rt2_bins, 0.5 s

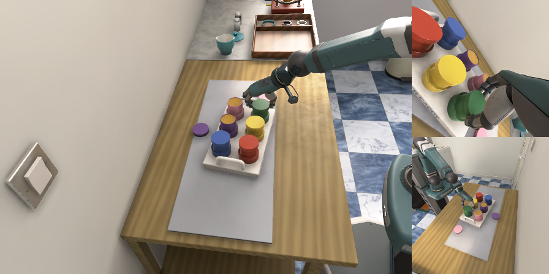R 586 -122 102, 3 -27 -96, 99 13 0, 55, tips 15 10 124, 21 80 125, 3 81 125. Base. Camera 400 683 806, 32 -62 -72, -92 -37 -10

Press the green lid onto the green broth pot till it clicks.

0 128 128 127 128 128 128 33 128 109 128 128 146 129 129 143 129 128 128 128
